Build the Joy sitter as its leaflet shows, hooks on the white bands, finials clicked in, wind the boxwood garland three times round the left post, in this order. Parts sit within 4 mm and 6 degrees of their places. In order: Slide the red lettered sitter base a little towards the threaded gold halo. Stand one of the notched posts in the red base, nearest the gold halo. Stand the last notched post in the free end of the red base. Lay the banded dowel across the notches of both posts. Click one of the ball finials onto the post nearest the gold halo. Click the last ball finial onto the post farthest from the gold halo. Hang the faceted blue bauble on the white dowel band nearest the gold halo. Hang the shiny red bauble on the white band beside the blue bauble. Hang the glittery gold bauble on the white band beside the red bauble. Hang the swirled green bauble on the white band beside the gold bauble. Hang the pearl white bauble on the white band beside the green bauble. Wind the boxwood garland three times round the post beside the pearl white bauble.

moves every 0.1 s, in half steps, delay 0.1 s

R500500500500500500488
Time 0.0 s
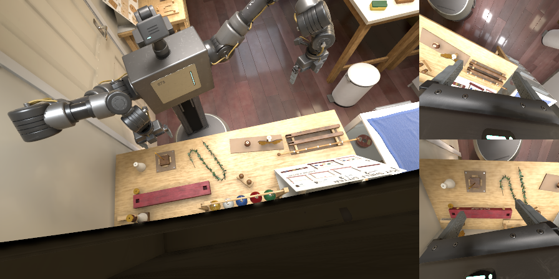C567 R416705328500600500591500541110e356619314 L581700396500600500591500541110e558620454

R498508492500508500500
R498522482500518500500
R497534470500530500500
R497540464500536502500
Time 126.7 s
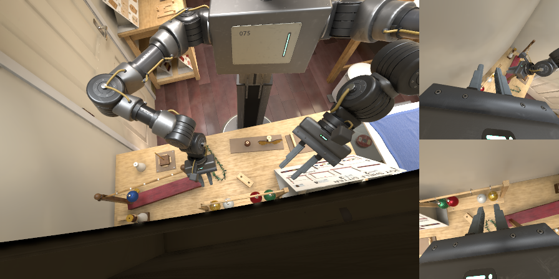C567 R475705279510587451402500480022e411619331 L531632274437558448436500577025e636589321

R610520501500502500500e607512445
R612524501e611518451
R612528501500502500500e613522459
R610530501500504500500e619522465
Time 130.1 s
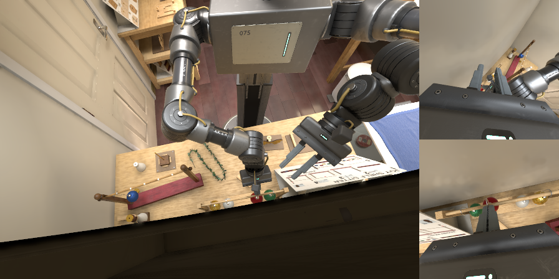C567 R521720271509587451402500483001e461632313 L531631274437558448436500577025e636589321

R507416462e512440500
R499398474e496424506
R484394488
R454410497
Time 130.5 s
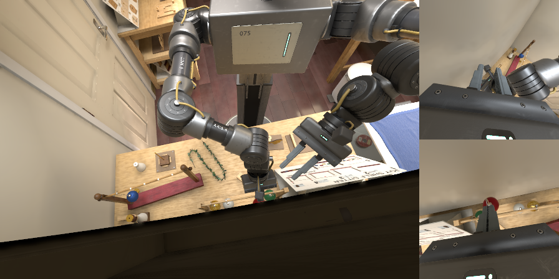C567 R522703264509587451402500483001e462621313 L532632274437558448436500577025e636589321

R420432502500498500500
R394456501
R382468501500496498500
R384474501
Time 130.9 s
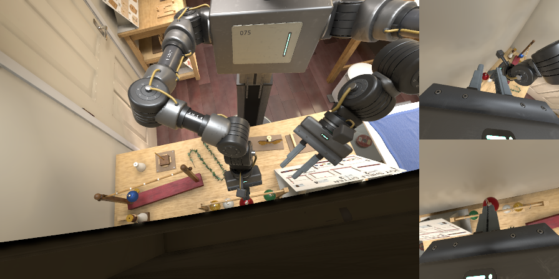C567 R505690264509587451402500482001e447611317 L532631274437558448436500577025e636589321

R384476503500496500500e389484543
R388478505500496500500e399486548
R384480507
R384482505500498500500
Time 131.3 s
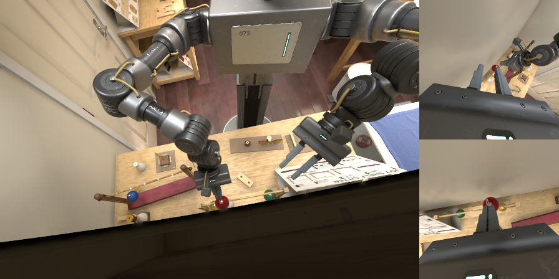C567 R482685265511587451402501479001e425608325 L532632274437558448436500577025e636589321

R382486505502496500500
R382488505
R384490505500498500500
R384492507500498500500e428508564
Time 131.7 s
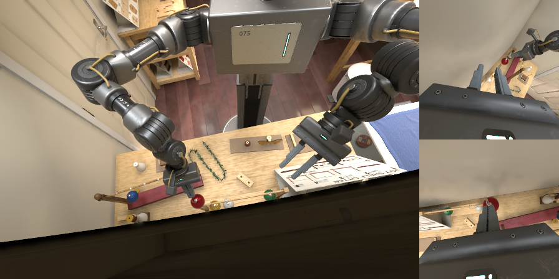C567 R458682266512587452403501477001e406609337 L531631274437558448436500577025e636589322

R384492509500496500500e434506566
R384494509e442506565
R384498507500498500500e451510559
R384500507500498500500e457512555
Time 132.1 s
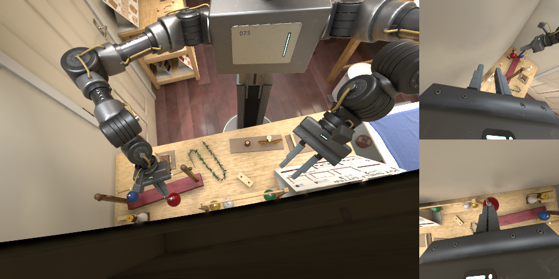C567 R434681268514587452403501475001e393611350 L532631274437558448436500577025e636589322

R382502509500496502500e461514553
R384504509e467514549
R384508509500496502500e473514541
R386512509e479514534
